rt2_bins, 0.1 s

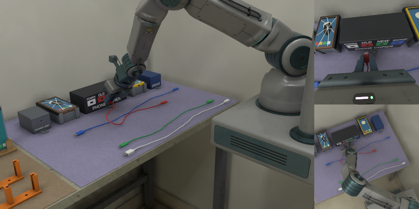R 656 206 53, 66 3 -75, 4 -100 -1, 15. Camera -340 937 537, 65 -65 -38, -71 -70 -2

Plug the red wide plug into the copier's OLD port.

0 131 128 127 128 128 127 255
